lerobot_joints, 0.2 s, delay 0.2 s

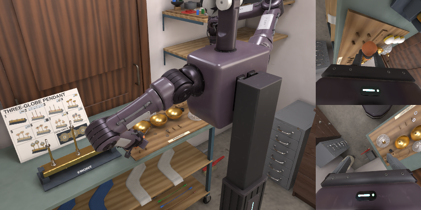R joints -24 129 23 109 -76 32 156, 423 -369 365, -7 -3 -100, 48 88 -6, 110. L joints 18 73 -73 113 6 -12 20, 423 197 76, 61 -45 -65, 78 45 43, 33. Torso joints 856. Base. Camera -572 752 933, 72 -50 -49, -59 -81 -4
{"right_j1.pos": -23.8, "right_j2.pos": 129.2, "right_j3.pos": 22.7, "right_j4.pos": 108.9, "right_j5.pos": -75.6, "right_j6.pos": 31.8, "right_j7.pos": 156.4, "right_grip.pos": 100, "left_j1.pos": 17.9, "left_j2.pos": 72.6, "left_j3.pos": -72.9, "left_j4.pos": 113.3, "left_j5.pos": 6.1, "left_j6.pos": -12.1, "left_j7.pos": 20.2, "left_grip.pos": 30, "t1.pos": 856.0, "forward.pos": 0.0, "left.pos": 0.0, "turn_left.pos": 0.0}

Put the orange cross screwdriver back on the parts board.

{"right_j1.pos": -23.7, "right_j2.pos": 129.0, "right_j3.pos": 22.6, "right_j4.pos": 109.1, "right_j5.pos": -75.6, "right_j6.pos": 31.7, "right_j7.pos": 156.4, "right_grip.pos": 100, "left_j1.pos": 40.3, "left_j2.pos": 63.8, "left_j3.pos": -72.6, "left_j4.pos": 96.4, "left_j5.pos": -42.0, "left_j6.pos": 13.4, "left_j7.pos": 22.4, "left_grip.pos": 0, "t1.pos": 856.8, "forward.pos": -0.1, "left.pos": 0.0, "turn_left.pos": 0.0}
